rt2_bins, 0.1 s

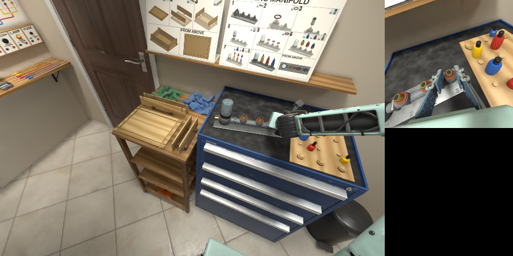R 661 28 72, 79 -3 -62, -4 -100 0, 34. Base. Camera -7 167 607, 63 28 -72, 40 -92 0

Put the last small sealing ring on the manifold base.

0 128 128 128 128 128 128 169 128 128 128
